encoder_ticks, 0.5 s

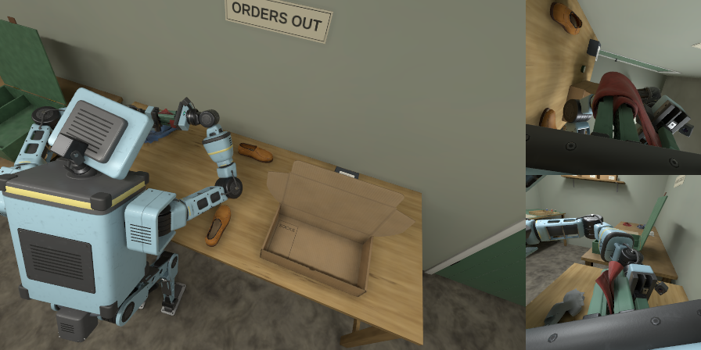R joints 93 34 -23 102 121 -70 -51, 502 -105 345, -3 100 -9, 94 6 33, 4. L joints 132 24 -101 90 15 21 173, 565 -112 247, 8 -99 -8, 4 -7 100, 4. Torso joints 319. Base. Camera -269 -641 1071, 60 6 -79, 19 -98 6
3108,2439,1789,3213,3427,1255,1468,4,3552,2317,898,3069,2220,2286,4021,4,319,0,0,2048

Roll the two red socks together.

3084,2443,1808,3245,3413,1231,1375,0,3588,2315,870,3069,2380,2278,4025,0,319,0,0,2048
